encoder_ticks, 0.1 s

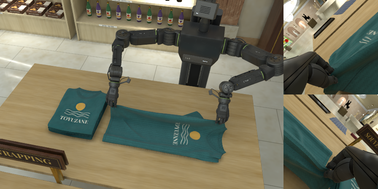R joints 99 70 -105 87 82 -45 17, 598 -413 909, 6 0 -100, 99 8 6, 0, tips 13 31 105, 18 43 106, 2 41 105, -11 38 102, -23 40 92. L joints 112 47 -120 115 56 -61 85, 551 180 909, 6 1 -100, -100 -8 -6, 0, tips 13 -31 105, 18 -44 106, 1 -42 106, -11 -38 102, -23 -40 92. Torso joints 636. Base. Camera 1558 6 2055, -68 -18 -71, -27 96 1
3178,2840,853,3036,2983,1541,2243,0,13,31,105,18,43,106,2,41,105,-11,38,102,-23,40,92,3322,2584,683,3354,2680,1349,3011,0,13,-31,105,18,-44,106,1,-42,106,-11,-38,102,-23,-40,92,636,0,0,2048

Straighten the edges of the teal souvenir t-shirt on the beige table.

3188,2801,867,2978,3016,1533,2213,0,18,68,84,15,20,94,4,31,100,-11,38,102,-23,41,92,3340,2564,690,3302,2713,1362,2971,0,18,-69,83,15,-22,96,4,-32,99,-11,-39,102,-23,-41,92,635,0,0,2048
